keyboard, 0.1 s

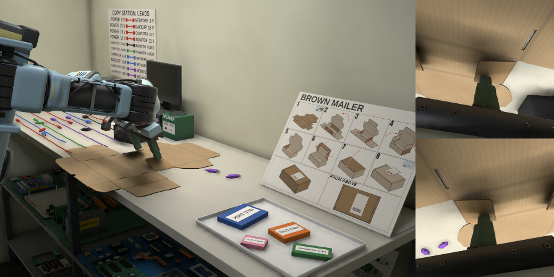R -160 458 1467, 29 93 22, -60 0 80, 0. L -241 458 1575, 30 92 24, -61 0 79, 0. Base. Camera 495, 0 26 96, 100 -1 0

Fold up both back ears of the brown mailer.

-
